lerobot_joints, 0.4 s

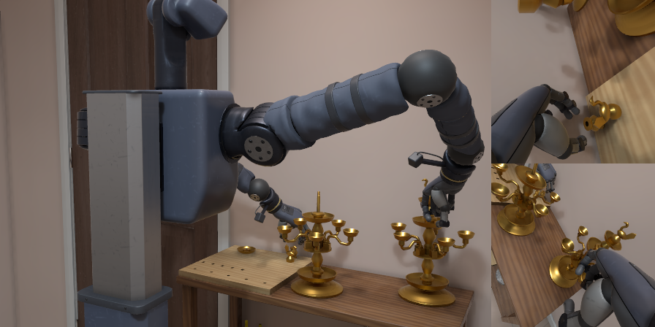R joints 30 113 -56 104 141 -37 -60, 381 -521 243, 0 0 -100, 87 50 0, 27, tips 16 18 107, 17 76 108, 6 43 74, -10 40 66, -22 39 60. L joints 86 4 -127 63 -122 14 -168, 667 -51 83, 48 13 -87, -26 97 1, 35, tips 15 -21 125, 24 -70 125, 6 -71 125, -10 -40 66, -22 -39 60. Torso joints 728. Base. Camera -876 -654 529, 89 45 -12, 45 -89 0
{"right_j1.pos": 30.4, "right_j2.pos": 113.3, "right_j3.pos": -56.4, "right_j4.pos": 104.0, "right_j5.pos": 141.0, "right_j6.pos": -37.3, "right_j7.pos": -60.0, "right_grip.pos": 28, "right_thumb_x.pos": 16.3, "right_thumb_y.pos": 17.6, "right_thumb_z.pos": 106.7, "right_index_x.pos": 16.6, "right_index_y.pos": 76.2, "right_index_z.pos": 107.9, "right_middle_x.pos": 6.2, "right_middle_y.pos": 43.2, "right_middle_z.pos": 74.0, "right_ring_x.pos": -10.2, "right_ring_y.pos": 40.4, "right_ring_z.pos": 66.0, "right_little_x.pos": -21.7, "right_little_y.pos": 38.8, "right_little_z.pos": 59.9, "left_j1.pos": 85.9, "left_j2.pos": 3.7, "left_j3.pos": -127.2, "left_j4.pos": 63.0, "left_j5.pos": -121.8, "left_j6.pos": 14.5, "left_j7.pos": -167.9, "left_grip.pos": 37, "left_thumb_x.pos": 15.1, "left_thumb_y.pos": -20.6, "left_thumb_z.pos": 124.6, "left_index_x.pos": 23.6, "left_index_y.pos": -70.4, "left_index_z.pos": 125.4, "left_middle_x.pos": 6.0, "left_middle_y.pos": -70.9, "left_middle_z.pos": 125.1, "left_ring_x.pos": -10.0, "left_ring_y.pos": -40.5, "left_ring_z.pos": 66.1, "left_little_x.pos": -21.5, "left_little_y.pos": -39.1, "left_little_z.pos": 59.7, "t1.pos": 728.1, "forward.pos": 0.0, "left.pos": 0.0, "turn_left.pos": 0.0}

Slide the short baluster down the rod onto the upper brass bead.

{"right_j1.pos": 30.4, "right_j2.pos": 113.2, "right_j3.pos": -56.4, "right_j4.pos": 103.9, "right_j5.pos": 141.0, "right_j6.pos": -37.4, "right_j7.pos": -60.0, "right_grip.pos": 28, "right_thumb_x.pos": 16.5, "right_thumb_y.pos": 17.9, "right_thumb_z.pos": 106.8, "right_index_x.pos": 16.5, "right_index_y.pos": 76.3, "right_index_z.pos": 107.9, "right_middle_x.pos": 6.3, "right_middle_y.pos": 43.4, "right_middle_z.pos": 73.7, "right_ring_x.pos": -10.2, "right_ring_y.pos": 40.5, "right_ring_z.pos": 65.4, "right_little_x.pos": -21.5, "right_little_y.pos": 38.8, "right_little_z.pos": 60.0, "left_j1.pos": 85.9, "left_j2.pos": 3.2, "left_j3.pos": -127.6, "left_j4.pos": 62.3, "left_j5.pos": -120.9, "left_j6.pos": 14.0, "left_j7.pos": -168.4, "left_grip.pos": 34, "left_thumb_x.pos": 15.2, "left_thumb_y.pos": -23.2, "left_thumb_z.pos": 124.3, "left_index_x.pos": 23.6, "left_index_y.pos": -70.5, "left_index_z.pos": 125.2, "left_middle_x.pos": 6.3, "left_middle_y.pos": -71.2, "left_middle_z.pos": 124.8, "left_ring_x.pos": -10.0, "left_ring_y.pos": -39.5, "left_ring_z.pos": 66.3, "left_little_x.pos": -21.4, "left_little_y.pos": -39.1, "left_little_z.pos": 58.9, "t1.pos": 728.1, "forward.pos": 0.0, "left.pos": 0.0, "turn_left.pos": 0.0}
